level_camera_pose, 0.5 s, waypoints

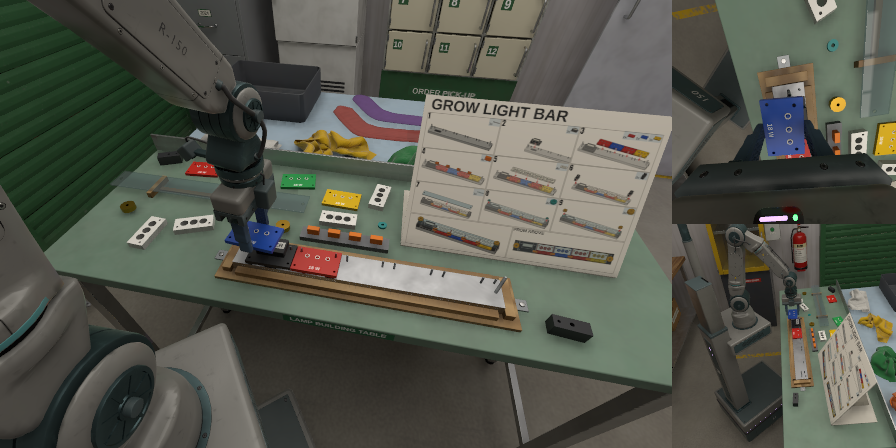R -138 403 384, -2 100 0, 27 0 96, 55. Base. Camera 509, 1 71 71, 100 -1 0
R466601346498600500527500596055 B500500500

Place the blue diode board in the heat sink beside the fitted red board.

R509605341499600500520500598045
